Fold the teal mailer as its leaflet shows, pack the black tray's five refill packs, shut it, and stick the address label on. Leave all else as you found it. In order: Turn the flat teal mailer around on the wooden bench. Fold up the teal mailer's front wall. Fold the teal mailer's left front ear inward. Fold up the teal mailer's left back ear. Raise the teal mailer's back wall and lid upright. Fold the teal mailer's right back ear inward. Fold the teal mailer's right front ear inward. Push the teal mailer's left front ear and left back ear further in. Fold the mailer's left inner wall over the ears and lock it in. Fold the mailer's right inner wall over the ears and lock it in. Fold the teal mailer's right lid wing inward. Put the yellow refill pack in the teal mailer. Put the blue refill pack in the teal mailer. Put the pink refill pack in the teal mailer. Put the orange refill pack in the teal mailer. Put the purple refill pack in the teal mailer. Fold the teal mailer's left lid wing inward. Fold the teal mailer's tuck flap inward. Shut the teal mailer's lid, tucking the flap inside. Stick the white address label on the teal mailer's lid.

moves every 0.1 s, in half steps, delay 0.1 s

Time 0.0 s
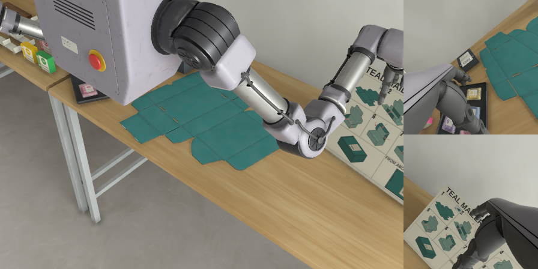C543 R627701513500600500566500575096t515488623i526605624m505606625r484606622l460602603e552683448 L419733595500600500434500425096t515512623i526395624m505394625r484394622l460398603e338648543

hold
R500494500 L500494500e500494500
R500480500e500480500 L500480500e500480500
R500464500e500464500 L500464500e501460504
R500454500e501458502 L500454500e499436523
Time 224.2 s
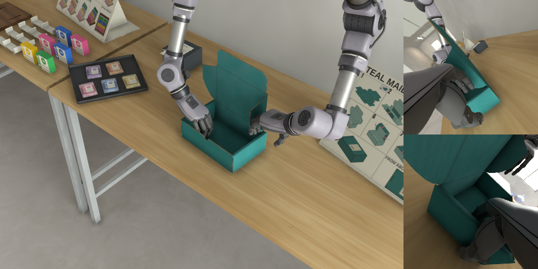C543 R493771554499600501582501442052t515513624i523580625m505580625r486581622l465581609e486654601 L546747519485597521556526421053t515487624i523420625m505418625r486419622l465419609e601658535

Rm500504501 L472500516500530500500
L473500517500530500500
L477500519499526498500
L481500521499522498500m500500499
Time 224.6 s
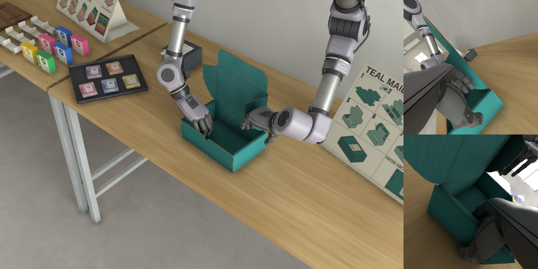C543 R493771554499600501582501442052t515513624i524581625m505581625r486581622l465581609e486654601 L540746522490597524538526411052t515487624i523420625m505419626r486419622l465419609e591661536

L489500518500516500500
Rm500503502
Li500498500
Li500497500
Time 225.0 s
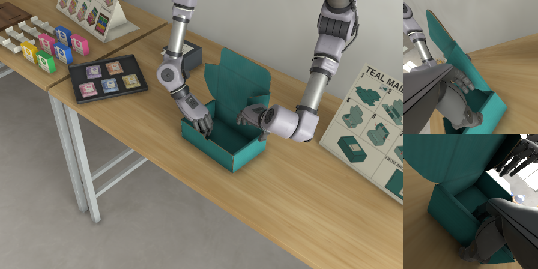C543 R493771554499600501582501442052t515513624i524581625m505580625r486581622l465581609e486654601 L539746524491597524531526409051t515487624i523422625m505419625r486419622l465419609e588661537

hold
L503500490500492500500i500496500
L509500476500480500500
Ri500498500 L513498461499472498500m500501500
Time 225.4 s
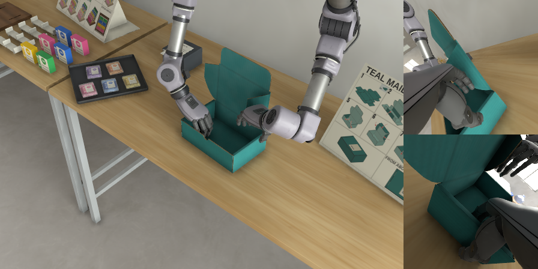C543 R493771554499600501582501442052t515513624i524581625m505581625r486581622l465581609e486654601 L540746522490597524537526411053t515487624i524419625m505419625r486419622l465419609e591661536

L511496447499468498500i500500501
L489488434495474496500i500501500
L466480423491482494500i500502500
L470466422493484498500
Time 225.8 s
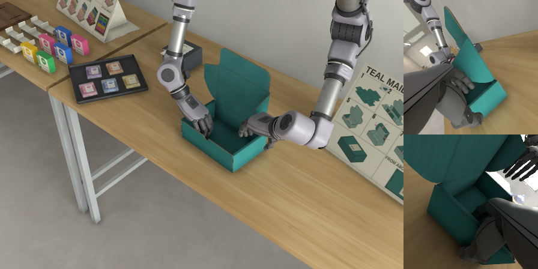C543 R493771554499600501582501442052t515513624i524580625m505580625r486581622l465581609e486654601 L538744508488598519555522419052t515487624i524419626m505420625r486419622l465419609e595663530

L495454429498480501500
R498486501 L519456449502478503500
R498454501 L531464468506480505500
R503422500502498503500m500499499 L525478487506488505500
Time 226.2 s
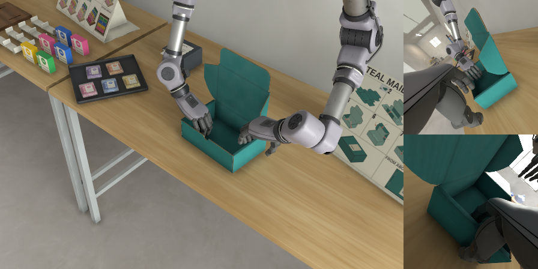C543 R493764554498600502582503442053t515513624i523579625m505583627r486581622l465581609e486652604 L541734496483597519566525430052t515487624i523420626m505420625r486419622l465419609e604662523

R503402498502496503500i500501500m500498499 L512492496
R483406515498492497500m500498499
R460426540491488484500
R442442560486484478500
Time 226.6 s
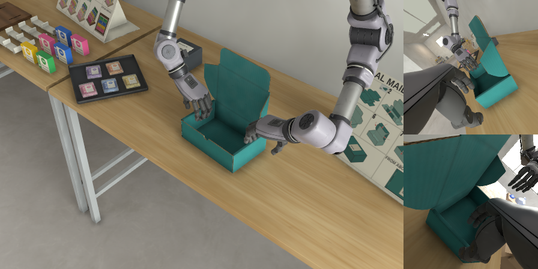C543 R488746560504600498586496449052t515513624i523580625m505581626r486581622l465581609e480640616 L541733496482597519567526430052t515487624i523420626m505420625r486419622l465419609e606661523

R432456570484482475500
R423464561489478478500
R413466547492472486500
R406468537495466494500
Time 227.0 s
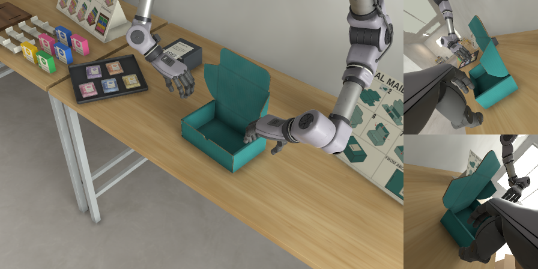C543 R474738570518598493591481463052t515513624i523580625m505581626r486581622l465581609e458633622 L541734496482597519567526430052t515487624i523420626m505420625r486419622l465419609e606661523

R405472533500464500500
R406472527501464502500
R406472524501464502500
R405472525500464503500
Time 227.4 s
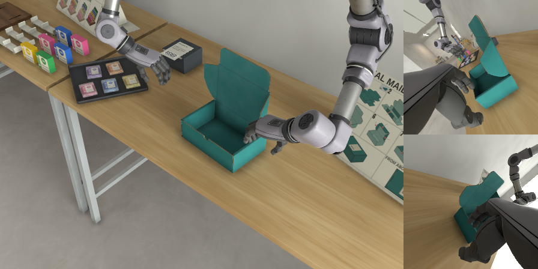C543 R451731577519598498598481492052t515513624i523580625m505581626r486581622l465581609e436626619 L541734496482597519567526430052t515487624i523420626m505420625r486419622l465419609e606661523

R406472524500464503500
R407472526501464502500
R409472525501464502500
R419476522501468502500
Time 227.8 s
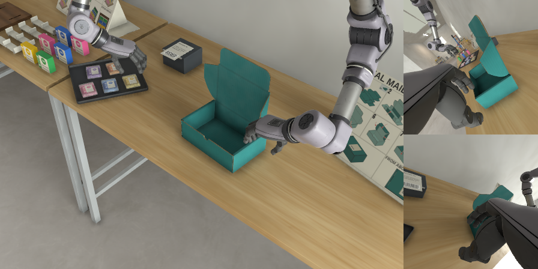C543 R433725582518598502597482516052t515513624i523580625m505581626r486581622l465581609e419618613 L541734496482597519567526430052t515487624i523420626m505420625r486419622l465419609e606661523

R437482516501474502500
R463488510501484502500
hold
R500500503
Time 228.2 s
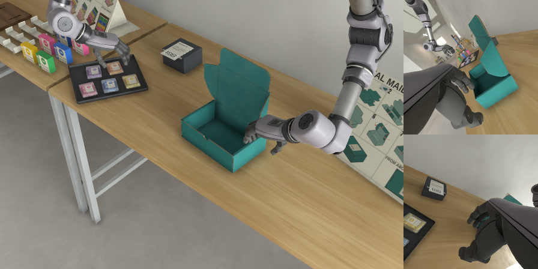C543 R424723585517598505594483528052t515513624i523580625m505581626r486581622l465581609e413615609 L541734496482597519567526430052t515487624i523420626m505420625r486419622l465419609e606661523

hold
hold
L499500498
L499500496 B498500500
L498500494 B497499500
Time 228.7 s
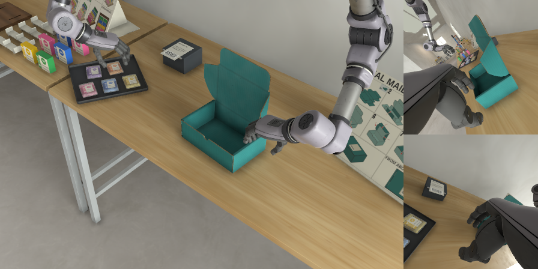C543 R424723585516599505594483528052t515513624i523580625m505581626r486581622l465581609e414615609 L541734495482597519567526430052t515487624i523420626m505420625r486419622l465419609e606661523

L498500494 B496499501
L496500488 B494498501
L497500485 B493498501
L495502484 B492498501
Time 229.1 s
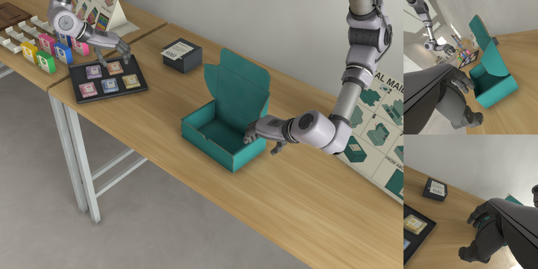C543 R424723588516598505594483528052t515513624i523580625m505581626r486581622l465581609e414615612 L541734496482597519567526430052t515487624i523420626m505420625r486419622l465419609e606662523

L495500479 B491498501
L495500479 B489498502
L493500478 B488497502
L491500474500502500500 B487497502
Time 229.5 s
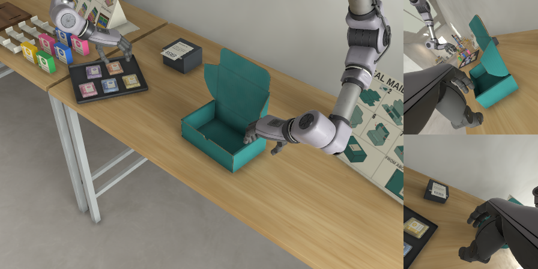C543 R425723592516598505594483529052t515513624i523580625m505581626r486581622l465581609e415615616 L541734495482597519567526431052t515487624i523420626m505420625r486419622l465419609e606664525

L492500472 B487497502
L492500472 B486497502
L492500469 B485496502
L492502472 B485496502
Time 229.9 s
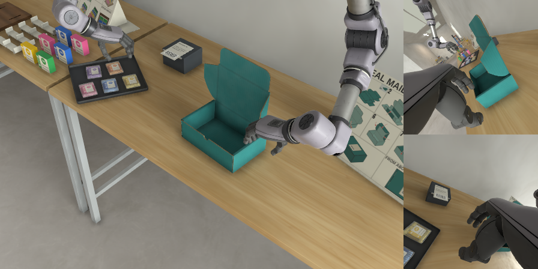C543 R426723597516598505594483529052t515513624i523580625m505581626r486581622l465581609e416615621 L541734495482597519567526431052t515487624i523420626m505420625r486419622l465419609e605666526

L489500468 B485496502
L490500465500502500500 B484496502
L491500467 B483496502
L490500470 B483496502
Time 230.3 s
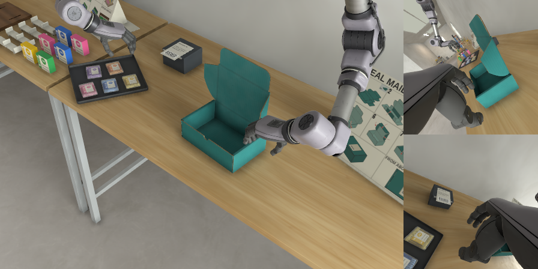C543 R428723604516598506594483530052t515513624i523580625m505581626r486581622l465581609e417615627 L541734496482596519567526431052t515487624i523420626m505420625r486419622l465419609e603668527

L490500465 B484496502
L490500465 B484496502
L491500467500502500500 B485496503
R500500500 L492500469 B485496503
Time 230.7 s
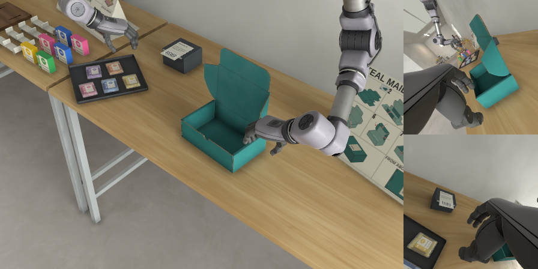C543 R429723609516598506594483530052t515513624i523580625m505581626r486581622l465581609e418615634 L541734495482596519567526431052t515487624i523420626m505420625r486419622l465419609e602670529

L490500470 B485497502
L492500472 B486497501
L494500475 B487497502
L492500476497502500500 B488497502
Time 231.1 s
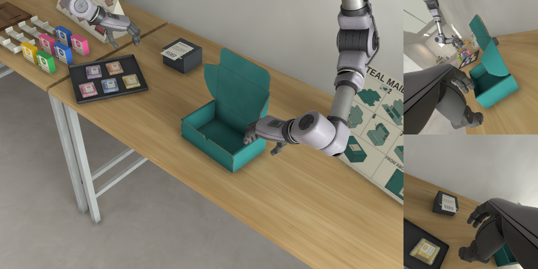C543 R430723615516598506594483531052t515513624i523580625m505581626r486581622l465581609e419615639 L541734495482596520567526431052t515487624i523420626m505420625r486419622l465419609e601670530

L492500476 B488497502
L493500480500500500500 B490497501
L494500482 B491498501
L495498484 B492498501
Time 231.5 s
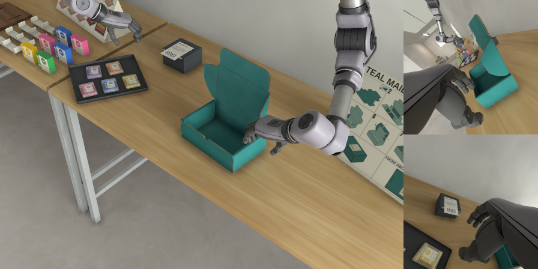C543 R430723619516599506593483531052t515513624i523580625m505581626r486581622l465581609e419615643 L541734495482597519567526430052t515487624i523420626m505420625r486419622l465419609e600671531

L498500487 B493498501
L496500488 B495499501
L498500491 B496499501
L500500493
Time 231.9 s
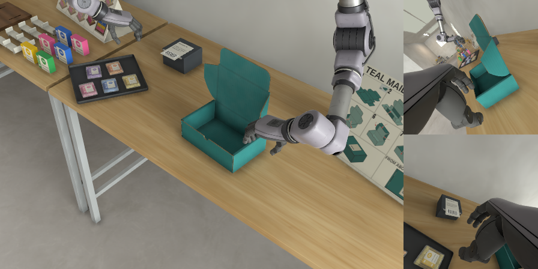C543 R431723621516598506593483532052t515513624i523580625m505581626r486581622l465581609e420615646 L541734495482597519567526431052t515487624i523420626m505420625r486419622l465419609e599671531

L499500498500502500500
hold
hold
hold
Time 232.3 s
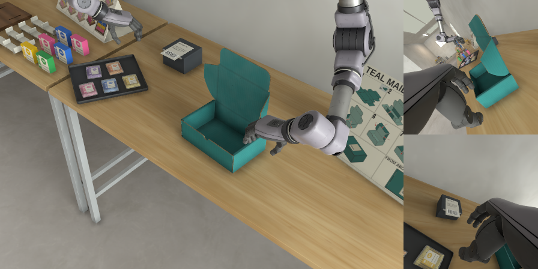C543 R431723621516598506593483532052t515513624i523580625m505581626r486581622l465581609e420615646 L541734495482597519567526430052t515487624i523420626m505420625r486419622l465419609e599671531

hold
hold
R500504500
R500510500e500510500 L500498500e504510502
R500516500e497516500 Le507518502
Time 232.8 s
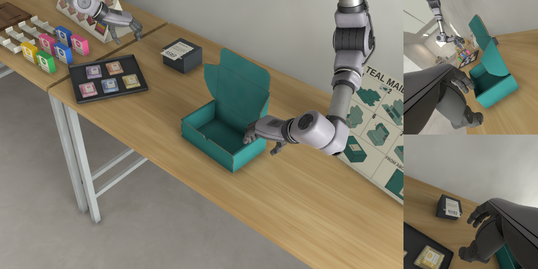C543 R431724622516598506593483532052t515513624i523580625m505581626r486581622l465581609e420616646 L541734495482597519567526430052t515487624i523420626m505420625r486419622l465419609e599672531

R500522500e497520500 Le508522501
R500526500e500526500 Le508526501
R500532500e499530498 Le510530503
R500536500e499534498 Le511534502
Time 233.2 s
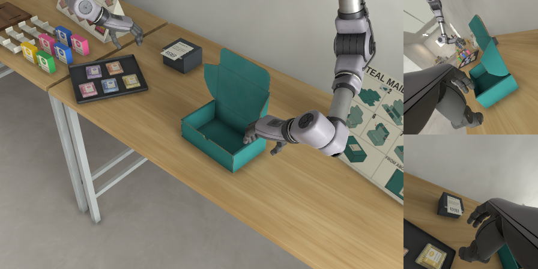C543 R431730622516598506593483532052t515513624i523580625m505581626r486581622l465581609e420622646 L541733495482597519567526430052t515487624i523420626m505420625r486419622l465419609e601677532

R500538500e499536498 Le510536500
R500538500e500538500 Le512536499
R500540500e500542500 Le510536497
R500542500e503542500 Le510536497
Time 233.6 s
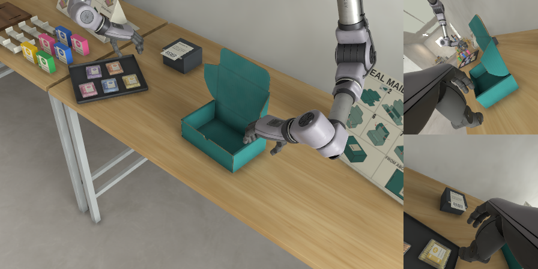C543 R431738622516598506593483532052t515513624i523580625m505581626r486581622l465581609e420631646 L541733495482597519567526430052t515487624i523420626m505420625r486419622l465419609e604685532

R500542500e501542502 Le509538496
R500540500e499540498 Le509538496
R499536498e496534498 Le508536494
R500534500e497532500 Le508532494
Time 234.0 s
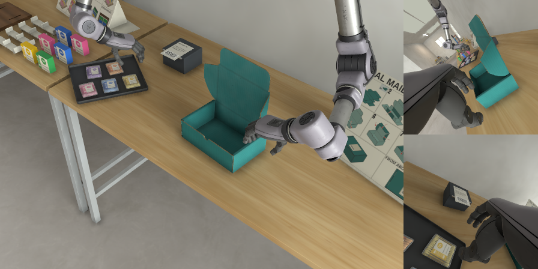C543 R431748621516599506593483532052t515513624i523580625m505581626r486581622l465581609e420640646 L541733495482597519567526430052t515487624i523420626m505420625r486419622l465419609e606693531

R500528500e497528500 Le505528494
R500524500e500524500 L500502500e504524495
R500518500e500520500 Le502518496
R500514500e501514502
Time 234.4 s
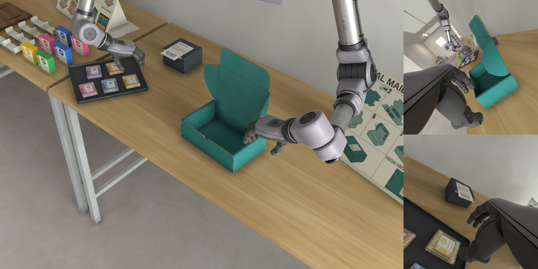C543 R431753621516598506593483532052t515513624i523580625m505581626r486581622l465581609e419645646 L541733495482597519567526430052t515487624i523420626m505420625r486419622l465419609e607698530

R500508500e501508502 L500502500
hold
hold
R501502502t500496500i500504500m500503500r500503500l499503500
R502502503t500494500i501506500m500506500r499506500
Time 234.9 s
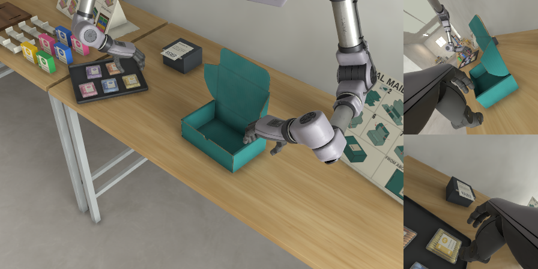C543 R431754622516598506593483532053t514513624i524581626m505582626r486581622l465582609e420646646 L541734495482597519567526430052t515487624i523420626m505420625r486419622l465419609e607699530

hold
Ri500503500l500502500
hold
Rl500502500
R500504503498498501500
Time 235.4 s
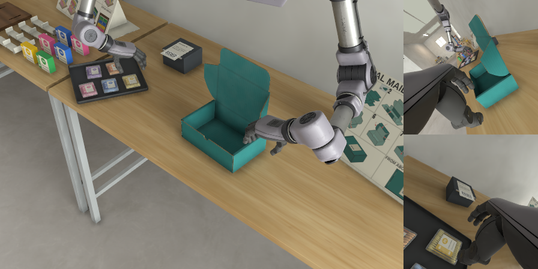C543 R431754622516599506593483532064t514508624i524586626m505587626r486586622l464586609e420646646 L541734495482597519567526430052t515487624i523420626m505420625r486419622l465419609e607699530

R493524515495496511500
R490546527493496520500
R493558525493498520500
R495562516493498518500
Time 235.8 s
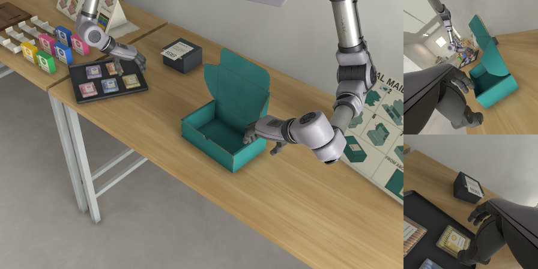C543 R429762626505600502594495534064t514508624i524586626m505587626r486586622l464587609e425650648 L541734495482597519567526430052t515487624i523420626m505420625r486419622l465419609e607699530

R498552507495498511500
R501536502
R500518500
hold
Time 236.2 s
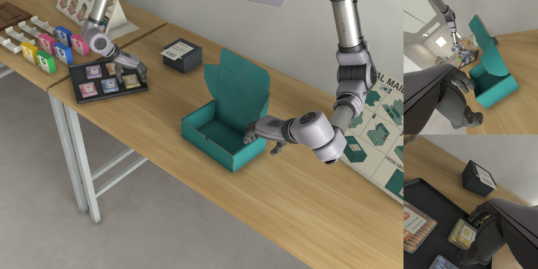C543 R428771627501600500594500535064t514508624i524586626m505586626r486586622l464587609e430657649 L541734495482597519567526430052t515487624i523420626m505420625r486419622l465419609e607699530

Rm500501500
hold
Rt501502500i500499500m500498500r500499500l500498500
Rt501506500i500495500m500495500r500495500l501495500
Rt500509500i499492500m500491500r501492500l502492500
Rt500505500i499490500m500493500r501490500l501495500
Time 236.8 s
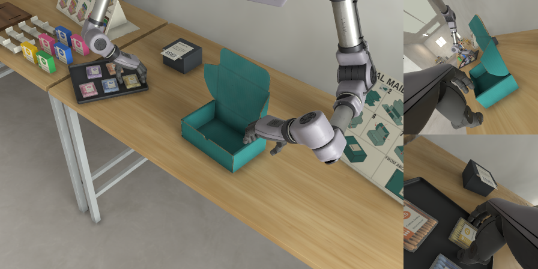C543 R428771627500600500594500535054t515512624i524582626m505582626r486582622l465581609e430657649 L541734495482597519567526430052t515487624i523420626m505420625r486419622l465419609e607699530

Rt500499500i500500499m500499500r500495500l501496500
Rt500505500i500500499r500499499
Rt501511499i500499499m500500499r500499499
Rt500511499i500496500m500498499l500499500
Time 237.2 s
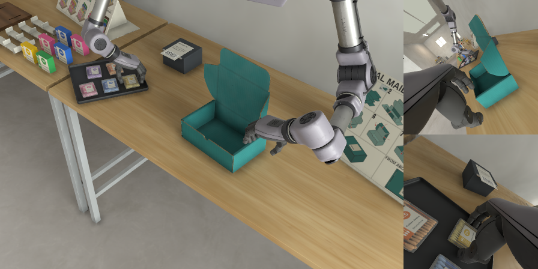C543 R428771627500600500594500535053t515512624i524581625m505580626r486578622l466577609e430657649 L541734495482597519567526430052t515487624i523420626m505420625r486419622l465419609e607699530

Rt500510499i499494500m500496499l500499500
Ri499493500m500495499l501498500
Rt500509499
Rm500496500r500498500l500498500
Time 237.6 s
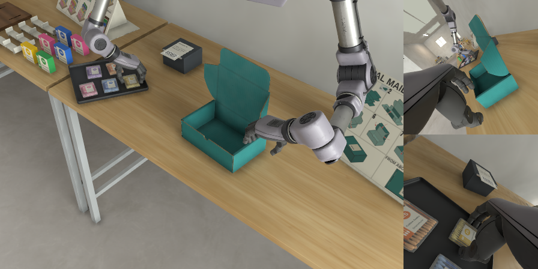C543 R428771627500600500594500535049t515514624i523579625m505579625r486578621l466575609e430657649 L541734495482597519567526430052t515487624i523420626m505420625r486419622l465419609e607699530

Rt501510499m500497500
hold
hold
R500472497502500496500
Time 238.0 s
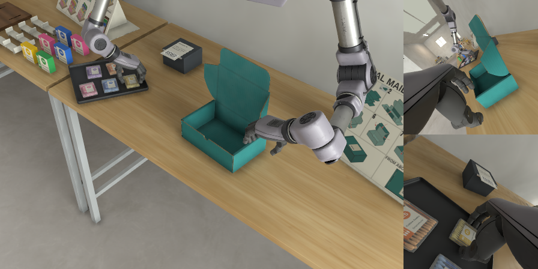C543 R428771627500600500594500535048t515516624i523578625m505578625r487577621l466574609e430657649 L541734495482597519567526430052t515487624i523420626m505420625r486419622l465419609e607699530

R504444492504502492500
R517432475507502485500
R536434458507500480500
R551442445506502478500t501509499i500494499m500496499r500498500l500498500
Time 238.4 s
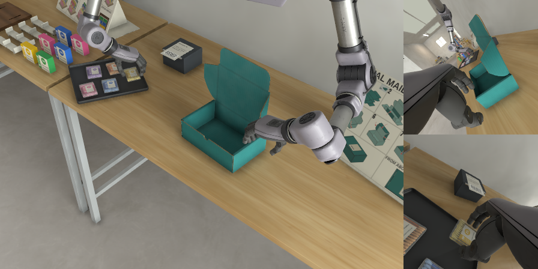C543 R433757622510599504593489534047t515516624i523578625m505578625r487577621l466574609e422648647 L541734495482597519567526430052t515487624i523420626m505420625r486419622l465419609e607699530

R558448437506506478500
R563460434504512482500
R569472432503516488500
R572484432502518493500
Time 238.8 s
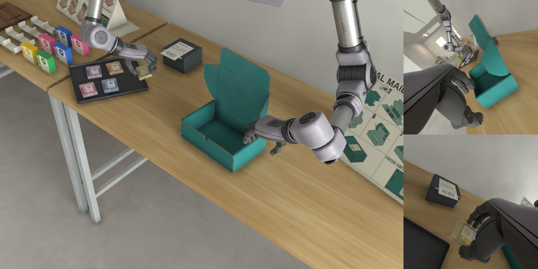C543 R449748606523597507594476525046t515516624i523577625m505577625r487576622l467573609e424651647 L541734495482597519567526430052t515487624i523420626m505420625r486419622l465419609e607699530

R572490430501522494500
R572492430499524496500
R572492430499524496500
R572492430500524497500
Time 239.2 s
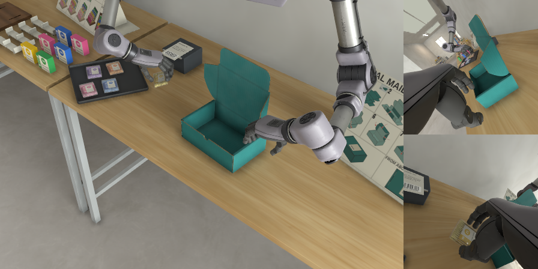C543 R463746593526596503596473510046t515516624i523577625m505577625r487576622l467573609e435663649 L541734495482597519567526430052t515487624i523420626m505420625r486419622l465419609e607699530

R572492430500524497500
R572492430499522498500
R571494431499522498500
R571496431499520498500
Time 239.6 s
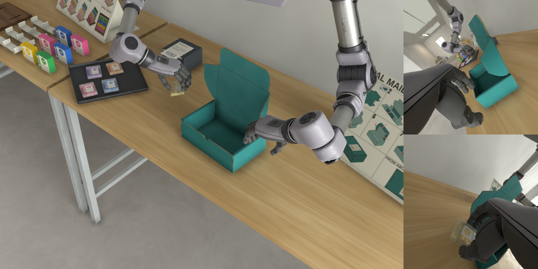C543 R479745577527596499596473493046t515516624i523577625m505577625r487576622l467573609e451675647 L541734495482597519567526430052t515487624i523420626m505420625r486419622l465419609e607699530

R573500427500518500500
R572504425501516504500
R569506425501516504500
R569508425502514506500
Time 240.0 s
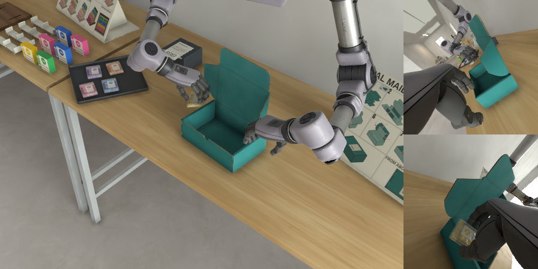C543 R497746559524597495595475480046t515516624i523577625m505577625r487576622l467573609e474688639 L541734495482597519567526430052t515487624i523420626m505420625r486419622l465419609e607699530

R566516427502512509500
R553536441502510513500
R539556459503508515500
R522568479505504516500
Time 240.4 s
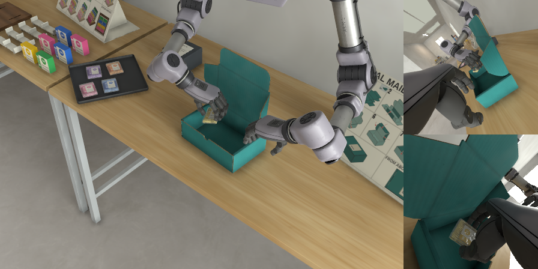C543 R508755547514599497595486473046t515516624i523577625m505577625r487576622l467573609e496693626 L541734495482597519567526430052t515487624i523420626m505420625r486419622l465419609e607699530

R510570493503500518500
R502562499505500516500
R500550500504500512500
R500538500503500510500
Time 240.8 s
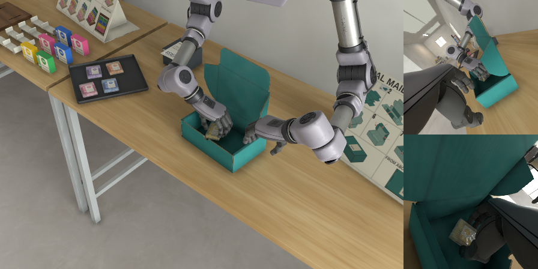C543 R508767547504600500596496473046t515516624i523577625m505577625r487576622l467573609e501694622 L541734495482597519567526430052t515487624i523420626m505420625r486419622l465419609e607699530

R501530502502500509500
R503516500
hold
hold
